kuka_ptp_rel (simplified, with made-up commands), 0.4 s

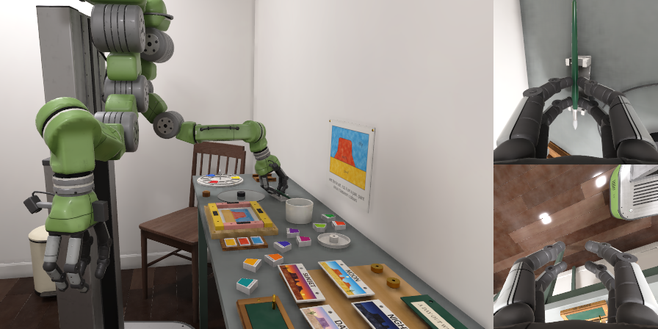R joints 85 -19 66 57 131 132 -33, 116 -596 96, 0 0 -100, 18 98 0, 30, tips 18 -23 147, 18 22 146, -18 23 147, -18 -23 147. L joints -6 -27 58 62 13 -83 51, 528 194 26, 40 13 -91, -85 -31 -42, 3, tips 19 8 146, 18 -11 145, -18 -10 146, -18 9 146. Torso joints 765. Base. Camera 381 -1184 413, 2 98 -20, 100 -2 1

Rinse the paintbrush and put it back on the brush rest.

R: GRIP(29.3)
L: GRIP(6.0)
L: SET_thumb({thumb_x 0.3, thumb_y 25.3, thumb_z 13.8})
L: SET_index({index_x 0.0, index_y -35.0, index_z 22.5})
L: SET_middle({middle_x -0.5, middle_y -32.5, middle_z 18.5})
L: SET_ring({ring_x 0.0, ring_y 32.1, ring_z 19.0})
